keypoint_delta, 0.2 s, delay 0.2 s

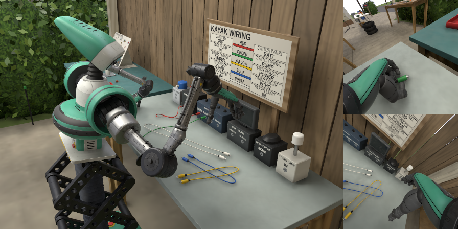R 182 485 1021, 0 100 0, 88 0 48, 96, tips 15 -12 123, 21 106 124, 4 106 125, -13 107 122, -28 104 102. L -264 804 1851, -8 93 37, 98 0 20, 13, tips 17 -28 106, 17 -67 107, 7 -44 74, -10 -40 66, -21 -39 59. Base. Camera 805, 0 42 91, 100 1 0

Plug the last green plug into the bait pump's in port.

R500500500 L500506500496499499505499501t500496500i500505500m500500500r500499500l500500500 B500500500
